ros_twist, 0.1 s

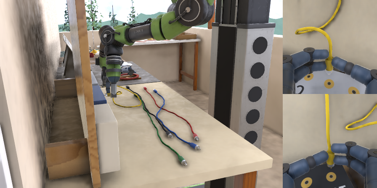R 401 -251 65, 9 22 -97, -6 97 22, 5, tips 0 -11 127, 12 10 130, -12 12 130. L 399 -103 65, 8 -32 -94, 6 95 -32, 5, tips 0 11 127, 12 -10 130, -12 -12 130. Base. Camera 550 942 395, -25 -92 -30, -96 27 -3

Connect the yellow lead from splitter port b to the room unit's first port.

right_twist: {linear: {x: 0.036, y: -0.002, z: -0.001}, angular: {x: 0.00, y: 0.00, z: 0.00}}
right_gripper: {position: 0.000}
right_thumb: {thumb_x: 0.000, thumb_y: 0.000, thumb_z: 0.000}
right_index: {index_x: 0.000, index_y: 0.000, index_z: 0.000}
right_middle: {middle_x: 0.000, middle_y: 0.000, middle_z: 0.000}
left_twist: {linear: {x: 0.045, y: 0.004, z: 0.000}, angular: {x: 0.00, y: 0.00, z: 0.00}}
left_gripper: {position: 0.000}
left_thumb: {thumb_x: 0.000, thumb_y: 0.000, thumb_z: 0.000}
left_index: {index_x: 0.000, index_y: 0.000, index_z: 0.000}
left_middle: {middle_x: 0.000, middle_y: 0.000, middle_z: 0.000}
cmd_vel: {linear: {x: 0.000, y: 0.000}, angular: {z: 0.00}}
